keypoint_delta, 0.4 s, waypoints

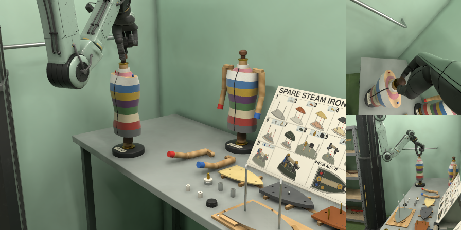R -184 223 1608, 2 100 -1, 12 0 99, 13, tips 18 32 148, 22 76 150, 8 54 85, -14 50 75. Base. Camera 598, -1 27 96, 100 2 0

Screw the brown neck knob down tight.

R499500500499499494501499504t492498500i508503500m500500500r500500500
